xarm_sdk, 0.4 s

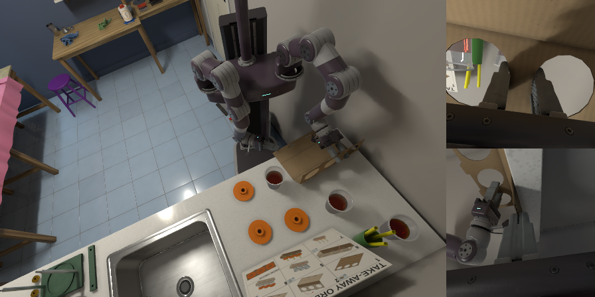R 308 106 2, 49 87 0, 0 0 -100, 1. L 438 367 88, 85 40 -35, -43 90 0, 30. Base. Camera 856 -17 998, -50 -14 -85, 3 98 -18
right.set_servo_cartesian([307.7, 105.5, 2.4, -90.3, 0.1, -29.4])
right.set_gripper_position(6)
left.set_servo_cartesian([438.2, 367.1, 87.6, -179.8, 69.5, -154.3])
left.set_gripper_position(276)
base.move(0.0, 0.0, 0.0)

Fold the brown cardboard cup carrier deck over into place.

right.set_servo_cartesian([307.2, 105.4, 2.3, -90.2, 0.1, -29.3])
right.set_gripper_position(4)
left.set_servo_cartesian([453.5, 373.1, 63.7, -179.6, 72.4, -154.5])
left.set_gripper_position(0)
